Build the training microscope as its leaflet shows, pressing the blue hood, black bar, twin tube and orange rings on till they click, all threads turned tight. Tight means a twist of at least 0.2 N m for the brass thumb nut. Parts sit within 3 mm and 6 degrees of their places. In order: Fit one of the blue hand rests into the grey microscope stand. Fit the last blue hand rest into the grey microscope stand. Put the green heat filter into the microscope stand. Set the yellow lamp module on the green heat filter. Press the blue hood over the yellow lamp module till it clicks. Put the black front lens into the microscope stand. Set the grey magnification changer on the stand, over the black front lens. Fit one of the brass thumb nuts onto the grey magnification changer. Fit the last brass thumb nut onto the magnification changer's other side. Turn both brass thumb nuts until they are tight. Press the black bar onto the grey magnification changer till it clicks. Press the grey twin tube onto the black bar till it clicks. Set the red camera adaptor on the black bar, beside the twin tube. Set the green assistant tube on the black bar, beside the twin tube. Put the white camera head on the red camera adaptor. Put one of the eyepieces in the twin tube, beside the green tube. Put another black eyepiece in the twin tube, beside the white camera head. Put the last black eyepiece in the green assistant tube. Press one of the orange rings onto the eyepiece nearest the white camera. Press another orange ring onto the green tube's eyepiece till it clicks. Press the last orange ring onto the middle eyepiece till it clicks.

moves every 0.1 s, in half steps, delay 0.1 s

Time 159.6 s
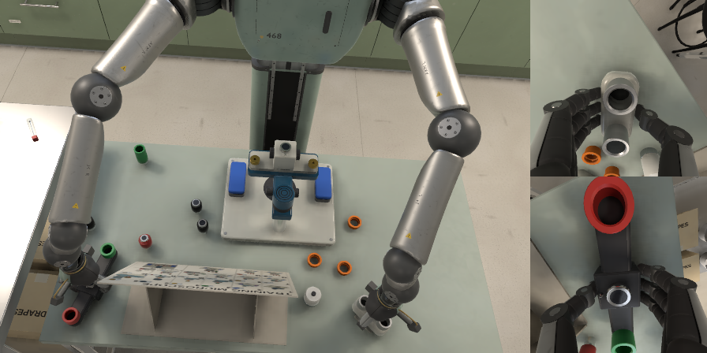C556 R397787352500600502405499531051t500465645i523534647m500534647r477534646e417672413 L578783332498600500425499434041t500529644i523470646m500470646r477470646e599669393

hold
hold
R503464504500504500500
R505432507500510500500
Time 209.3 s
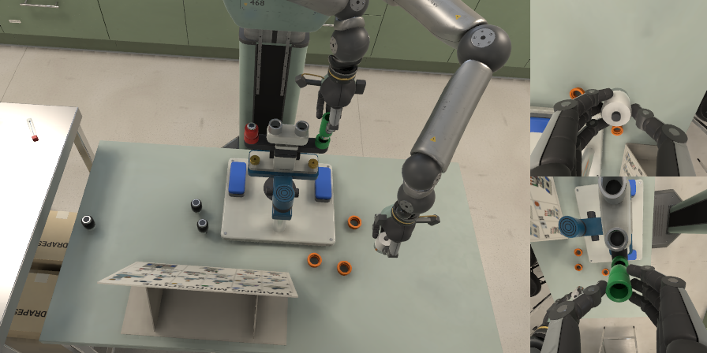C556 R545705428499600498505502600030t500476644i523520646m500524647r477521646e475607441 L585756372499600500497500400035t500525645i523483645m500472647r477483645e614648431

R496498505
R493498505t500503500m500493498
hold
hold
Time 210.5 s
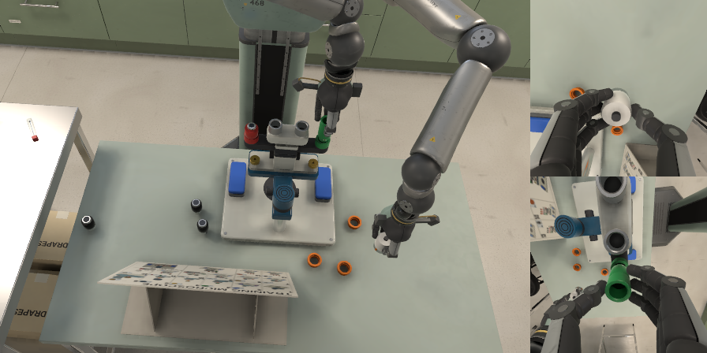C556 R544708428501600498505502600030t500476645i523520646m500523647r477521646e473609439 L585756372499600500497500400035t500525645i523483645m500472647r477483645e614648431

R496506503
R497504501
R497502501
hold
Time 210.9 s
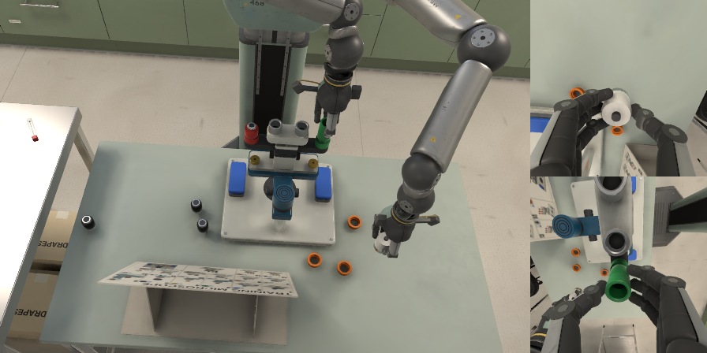C556 R544710428501600498505502600030t500476645i523520646m500523647r477521646e473610439 L585756372499600500497500400035t500525645i523483645m500472647r477483645e614648431

hold
hold
R496508503
R497516501i500499500m500495499r500499500
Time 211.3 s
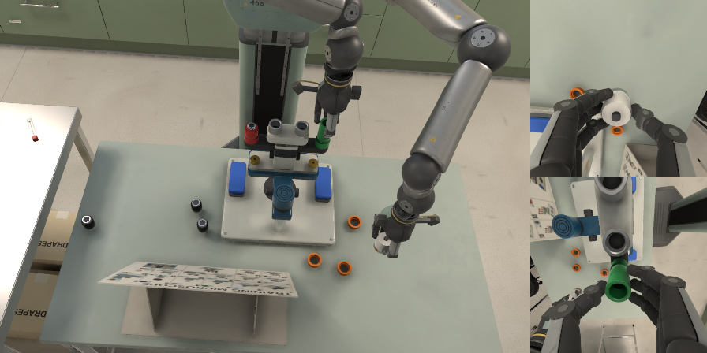C556 R544710428501600498505502600030t500476645i523520646m500523647r477521646e473610438 L585756372499600500497500400035t500525645i523483645m500472647r477483645e614648431

R499512502t500501500i500499500m500498500
Rt500499500i500501500m500501500r500501500
hold
Rt500498500i500502500m500501500r500502500
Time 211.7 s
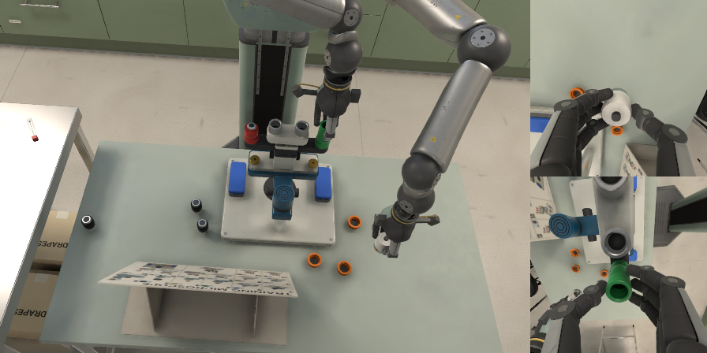C556 R544712428501600498505502600033t500475645i523521646m500525647r477521646e474611438 L585756372499600500497500400035t500525645i523483645m500472647r477483645e614648431

Ri500502500r500502500
Rt500496500i500504500m500503500r500504500
Rt500494500i500508500m500507499r500507500
Rt500493500i500509501r500508501
Rm500504500r500507501
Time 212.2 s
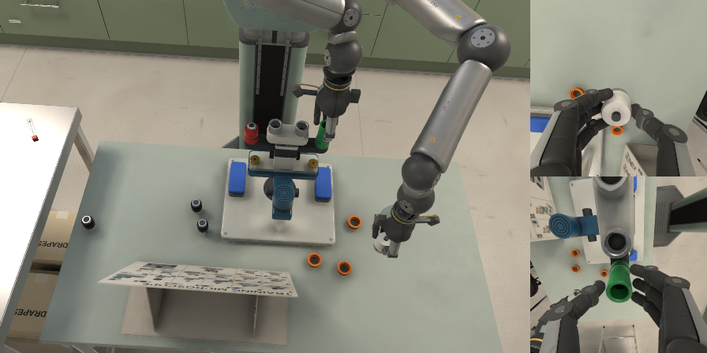C556 R544712428501600498505502600044t500469645i523528646m500531646r477528646e474611438 L585756372499600500497500400035t500525645i523483645m500472647r477483645e614648431

hold
Ri500502500
R496494503
R496474503
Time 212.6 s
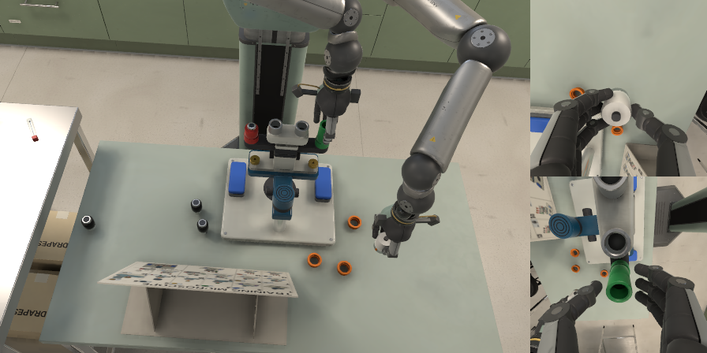C556 R544712428501600498505502600048t500467645i523532647m500532647r477531647e474611438 L585756372499600500497500400035t500525645i523483645m500472647r477483645e614648431

R495454502t500499500i500501500m500501500r500501500
R486452497500504500500i500501500 Li500504498r500500501
R469460491500506500500r500501500
R440468477500512500500r500501500
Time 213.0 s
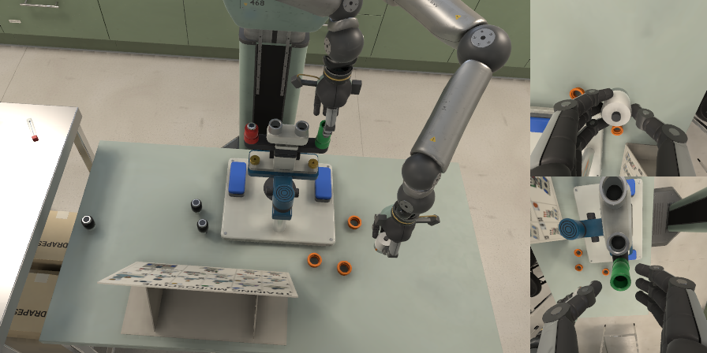C556 R541703427501600498507502600049t500466645i523532647m500533647r477532647e469606440 L585756372499600500497500400035t500525645i523484644m500472647r477482645e614648431

R414478467500516500500
R401490461500518500500e419492498 Li500502499r500501499
R398496459502518501500
R399504462502520501500
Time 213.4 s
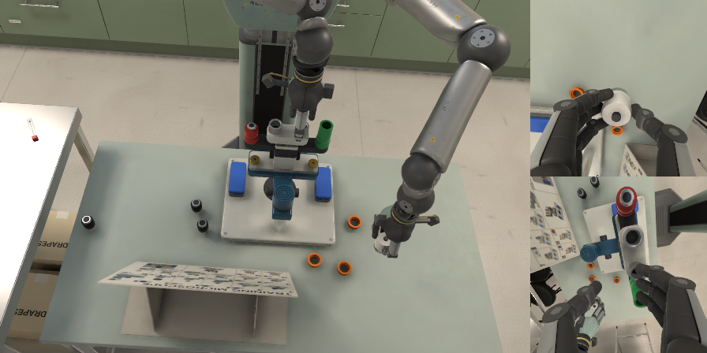C556 R521700418501600499520501598049t500466645i523532647m500533647r477533647e451604440 L585756372499600500497500400035t500525645i523484644m500472647r477482645e614648431

R402514463500520500500
R403524462500518500500
R403532462500518500500
R407540463500518500500e444524501
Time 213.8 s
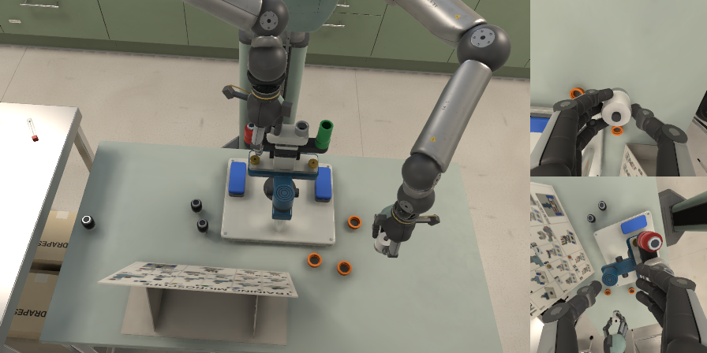C556 R499705409502600499534501594049t500466645i523533647m500533647r477533647e433609440 L585756372499600500497500400035t500525645i523484644m500472647r477482645e614648431

R412548466501518503500
R417558469499520502500
R424568469500520500500
R431576473500518500500
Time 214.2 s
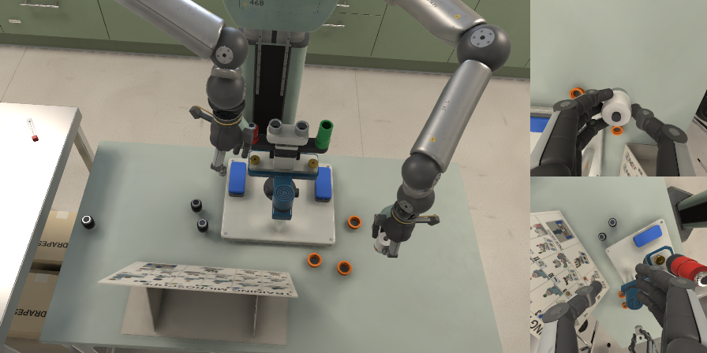C556 R481718402501600500548500588049t500466645i523533647m500533647r477533647e423616440 L585756372499600500497500400035t500525645i523484644m500472647r477482645e614648431

R438584476500518500500
R451588483500518500500e485552486
R459594484499518502500e494554484
R466598488499518502500e498564481
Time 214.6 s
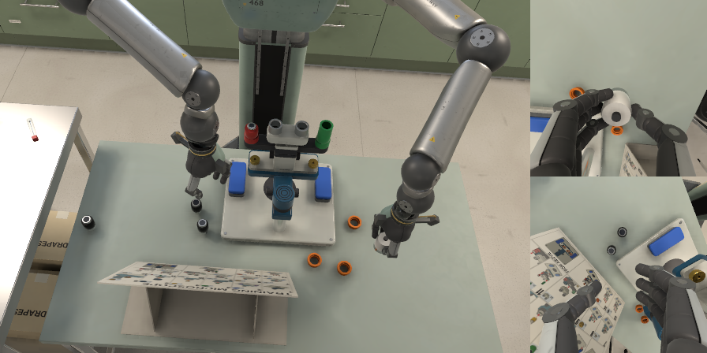C556 R470738397500600500560500580049t500466645i523533647m500533647r477533647e418628437 L585756372499600500497500400035t500525645i523484644m500472647r477482645e614648431

R473600491498518499500e502568481
R481602493498520499500e506572483
R488600497500518500500e503588486
R491592500500514500500
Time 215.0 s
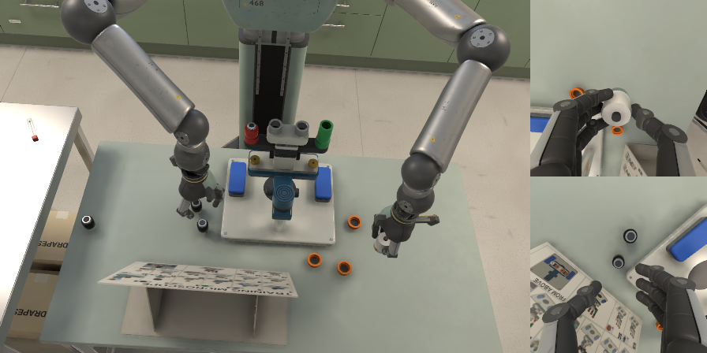C556 R465761395500600501570499571049t500466645i523533647m500533647r477533647e418645433 L585756372499600500497500400035t500525645i523484644m500472647r477482645e614648431

R495574502498510499500
R499542502497506501500
R501514503
hold
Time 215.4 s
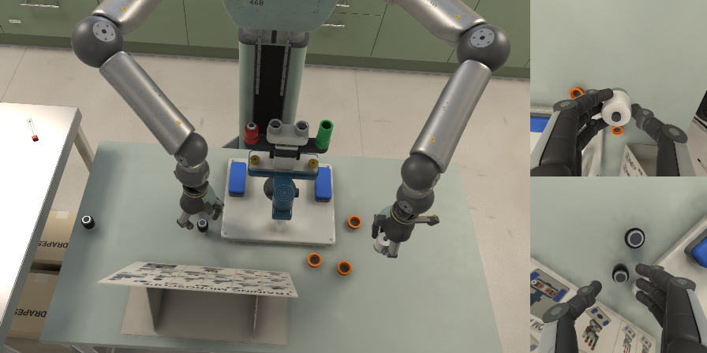C556 R465772395500600500574500567049t500466645i523533647m500533647r477533647e420653433 L585756372499600500497500400035t500525645i523484644m500472647r477482645e614648431

hold
hold
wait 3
R502498501
hold
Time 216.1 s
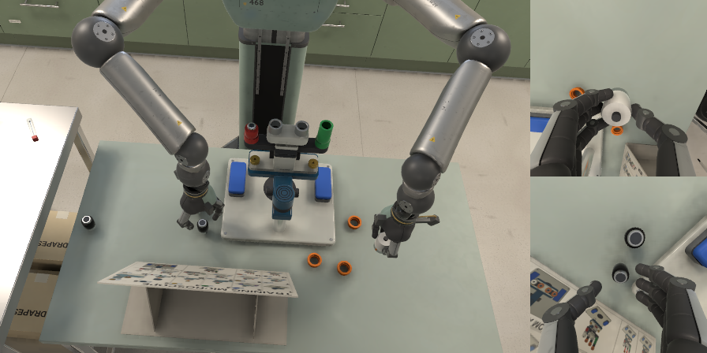C556 R465772395500600500574500567049t500466645i523533647m500533647r477533647e420653432 L585756372499600500497500400035t500525645i523484644m500472647r477482645e614648431

hold
Li500501500r500502499
hold
R498508504501500498500
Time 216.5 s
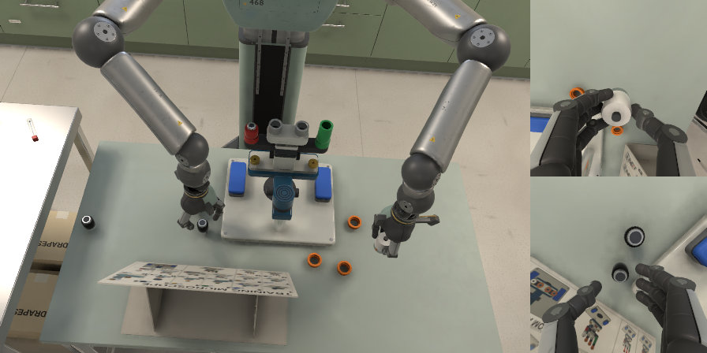C556 R465772395500600500574500567049t500466645i523533647m500533647r477533647e420653432 L585756372499600500497500400035t500525645i523483645m500472647r477483645e614648431

R500524504502500496500
R498534504
R499536502
R499532502
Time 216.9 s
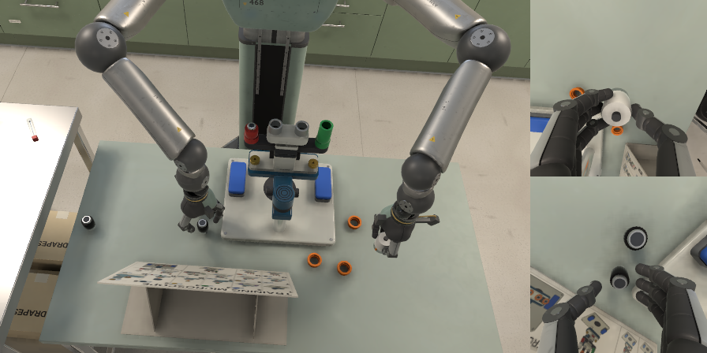C556 R465779395501600501574498567049t500466645i523533647m500533647r477533647e421658432 L585756372499600500497500400035t500525645i523483645m500472647r477483645e614648431

R501524503
R501514503
hold
hold
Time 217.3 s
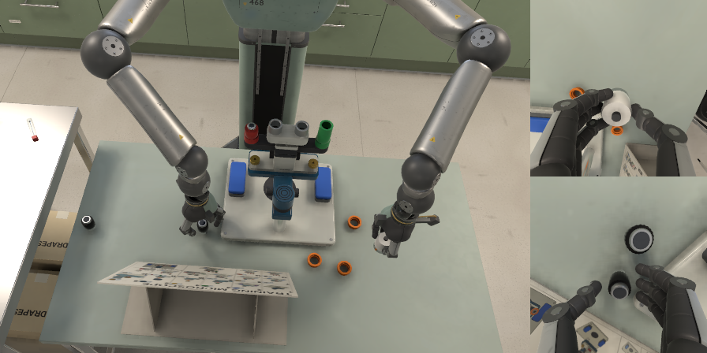C556 R465783395501600501574498567049t500466645i523533647m500533647r477533647e422661432 L585756372499600500497500400035t500525645i523483645m500472647r477483645e614648431

Rt500502500i500498500m500498500r500498500
Rt500505500i500495500m500494500r500495500
Rt500509500i500491500m500491500r500491500
Rt500511500i500489500m500489500r500489500
Rt500502500i500499500m500499500r500499500
Rt500506498i500497499m500497499r500497499
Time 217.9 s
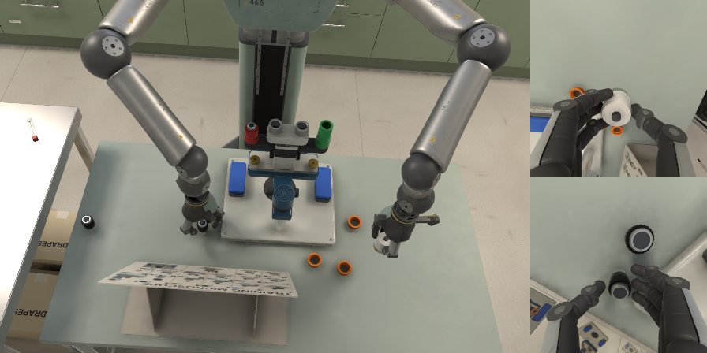C556 R465783395501600501574499567031t500474645i523523647m500524647r477523647e422661432 L585756372499600500497500400035t500525645i523483645m500472647r477483645e614648431

Rt500506498i500497499m500496499r500497499
Ri500496499
hold
hold
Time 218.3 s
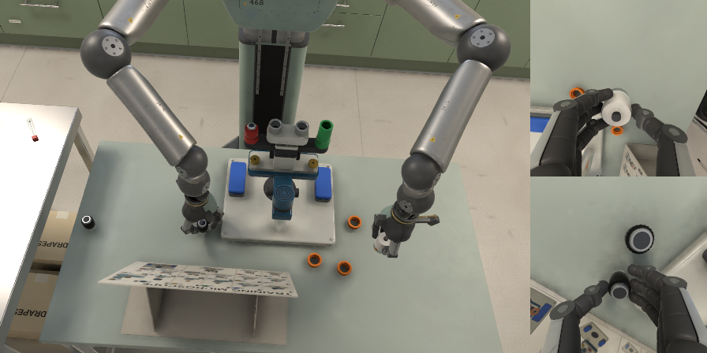C556 R465783395501600501574499567028t500478644i523521646m500523647r477521646e422661432 L585756372499600500497500400035t500525645i523483645m500472647r477483645e614648431

hold
Rm500495499
Ri500499500
hold
Rr500499500
L498492504
L495468506
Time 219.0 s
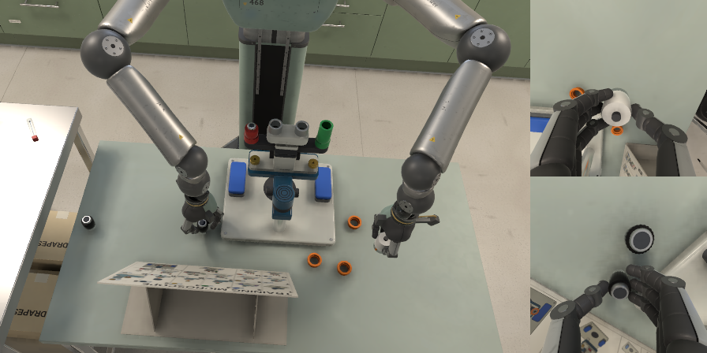C556 R465783395501600501574498567028t500478644i523520646m500523647r477520646e422661432 L585756372499600500497500400035t500525645i523483645m500472647r477483645e614647431

L487440509
L472418520
L456410530503500499500
L445412535
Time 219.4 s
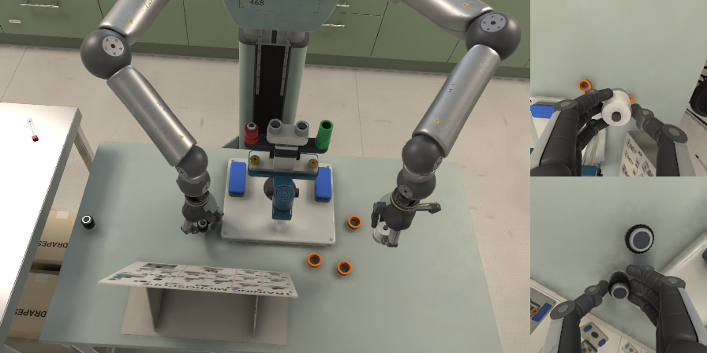C556 R465783395501600501574499567028t500478644i523520646m500523647r477520646e422661432 L580740376499600500497500400035t500525645i523483645m500472647r477483645e617639433

L435420542
L432428545503502499500e480460499
L426430546e470448499
L423432549504500502500e465444499
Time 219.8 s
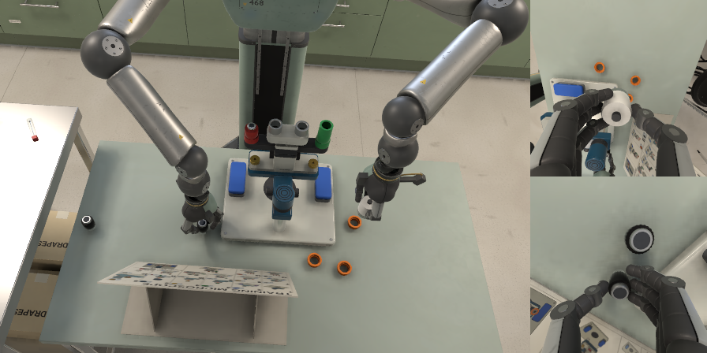C556 R465783395501600501574499567028t500478644i523520646m500523647r477520646e422661432 L565724385500600501497501400035t500525645i523483645m500472647r477483645e614629435

L422438551e461444499
L421444553503500499500e453444500
L418444554
L416446553504502502500e452458499
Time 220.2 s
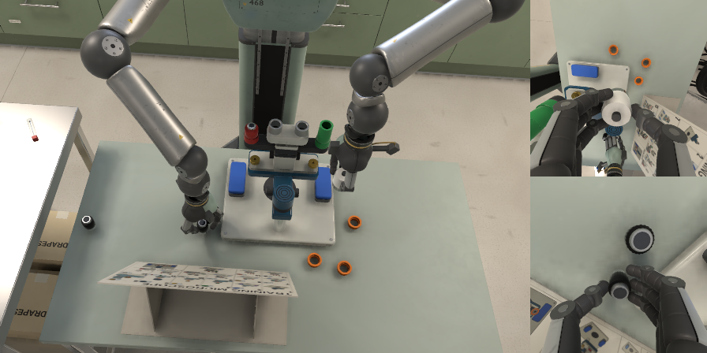C556 R465783395501600501574498567028t500478644i523520646m500523647r477520646e422661432 L547711397500600503497503400035t500525645i523483645m500472647r477483645e606617435

L418452554e445454502
L418456554502500501500e445464500
L416458555e444476495
L413460555502500501500
